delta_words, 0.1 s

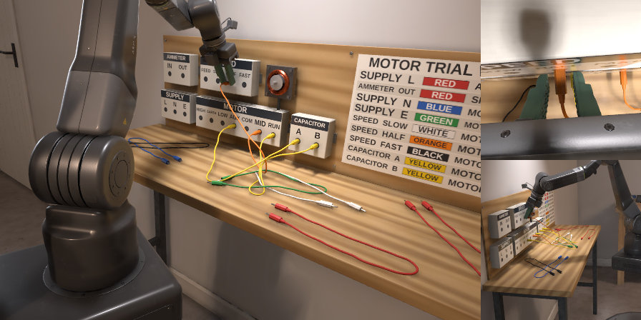R -35 132 1108, 29 88 38, 80 0 -60, 27. Base. Camera 1187, 2 34 94, 100 -5 0

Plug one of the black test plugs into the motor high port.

R left 6 up 12 near 6 ccw 1 close 3 B500500500
